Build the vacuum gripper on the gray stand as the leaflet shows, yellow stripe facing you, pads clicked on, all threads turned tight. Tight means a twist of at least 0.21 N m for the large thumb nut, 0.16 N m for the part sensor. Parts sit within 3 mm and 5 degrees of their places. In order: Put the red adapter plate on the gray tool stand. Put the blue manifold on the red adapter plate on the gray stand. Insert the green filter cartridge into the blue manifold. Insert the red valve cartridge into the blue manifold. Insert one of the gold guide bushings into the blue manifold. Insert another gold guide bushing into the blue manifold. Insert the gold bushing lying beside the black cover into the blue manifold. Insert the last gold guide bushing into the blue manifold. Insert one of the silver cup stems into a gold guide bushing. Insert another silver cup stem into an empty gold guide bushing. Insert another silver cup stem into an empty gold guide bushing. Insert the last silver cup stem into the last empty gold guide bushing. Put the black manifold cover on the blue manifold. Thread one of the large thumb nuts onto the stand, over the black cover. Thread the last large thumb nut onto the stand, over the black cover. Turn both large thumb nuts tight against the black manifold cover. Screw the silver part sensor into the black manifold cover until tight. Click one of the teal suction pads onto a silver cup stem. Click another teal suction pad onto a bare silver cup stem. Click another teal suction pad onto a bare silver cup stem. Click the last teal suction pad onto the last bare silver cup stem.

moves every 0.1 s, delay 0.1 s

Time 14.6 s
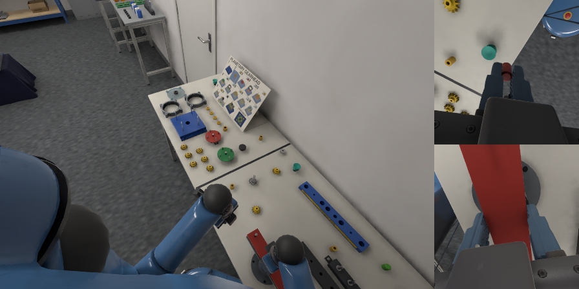C552 R546706275500600500588500547049e557649196 L506678307512599510431516430013e443653253

R500504500
R500504500500500500516
R500504500
R500503500
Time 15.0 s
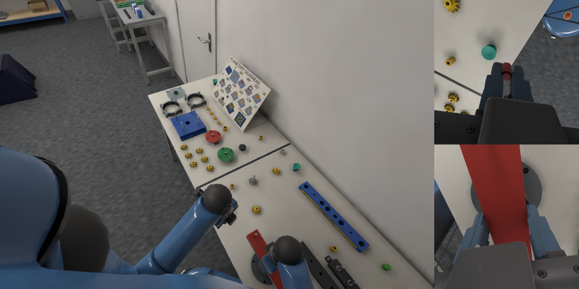C552 R546708275500600499588500547049e557649196 L506678307512599510431516430013e443653253

hold
hold
hold
hold
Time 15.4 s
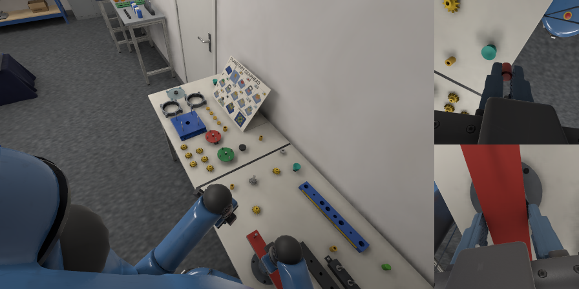C552 R546708275500600499588500547066e557649196 L506678307512599510431516430013e443653253

hold
hold
R502490502
R508480505500500500511
